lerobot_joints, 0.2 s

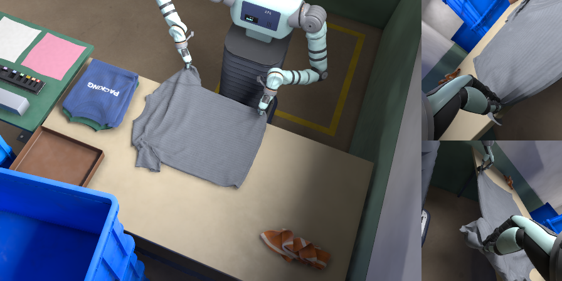R joints 17 97 -56 136 46 -23 34, 284 -288 882, 1 0 -100, 71 71 1, 0, tips 10 34 105, 18 37 104, 4 41 106. L joints 10 26 -32 127 34 -105 76, 379 152 856, 1 0 -100, -100 0 -1, 0, tips 13 -32 105, 18 -44 106, 5 -43 103. Torso joints 294. Base. Camera 1563 265 2671, -45 -14 -88, -37 93 5
{"right_j1.pos": 17.2, "right_j2.pos": 97.0, "right_j3.pos": -55.6, "right_j4.pos": 136.0, "right_j5.pos": 46.4, "right_j6.pos": -23.3, "right_j7.pos": 33.6, "right_grip.pos": 0, "right_thumb_x.pos": 10.5, "right_thumb_y.pos": 33.8, "right_thumb_z.pos": 105.0, "right_index_x.pos": 17.6, "right_index_y.pos": 37.3, "right_index_z.pos": 103.8, "right_middle_x.pos": 3.8, "right_middle_y.pos": 41.3, "right_middle_z.pos": 105.7, "left_j1.pos": 9.7, "left_j2.pos": 26.4, "left_j3.pos": -31.6, "left_j4.pos": 126.6, "left_j5.pos": 34.3, "left_j6.pos": -105.1, "left_j7.pos": 75.7, "left_grip.pos": 0, "left_thumb_x.pos": 13.5, "left_thumb_y.pos": -32.3, "left_thumb_z.pos": 105.5, "left_index_x.pos": 18.2, "left_index_y.pos": -44.1, "left_index_z.pos": 106.1, "left_middle_x.pos": 4.6, "left_middle_y.pos": -43.0, "left_middle_z.pos": 103.4, "t1.pos": 294.0, "forward.pos": 0.0, "left.pos": 0.0, "turn_left.pos": 0.0}

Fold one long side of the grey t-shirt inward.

{"right_j1.pos": 19.2, "right_j2.pos": 95.9, "right_j3.pos": -56.8, "right_j4.pos": 134.9, "right_j5.pos": 49.2, "right_j6.pos": -24.2, "right_j7.pos": 31.8, "right_grip.pos": 0, "right_thumb_x.pos": 16.6, "right_thumb_y.pos": 65.6, "right_thumb_z.pos": 88.1, "right_index_x.pos": 14.5, "right_index_y.pos": 19.4, "right_index_z.pos": 93.3, "right_middle_x.pos": 4.4, "right_middle_y.pos": 30.4, "right_middle_z.pos": 98.9, "left_j1.pos": 10.6, "left_j2.pos": 26.3, "left_j3.pos": -31.3, "left_j4.pos": 125.0, "left_j5.pos": 34.9, "left_j6.pos": -104.5, "left_j7.pos": 75.3, "left_grip.pos": 0, "left_thumb_x.pos": 16.3, "left_thumb_y.pos": -65.2, "left_thumb_z.pos": 87.8, "left_index_x.pos": 15.3, "left_index_y.pos": -22.2, "left_index_z.pos": 95.0, "left_middle_x.pos": 4.3, "left_middle_y.pos": -36.1, "left_middle_z.pos": 99.6, "t1.pos": 293.9, "forward.pos": -1.8, "left.pos": -0.4, "turn_left.pos": 0.0}
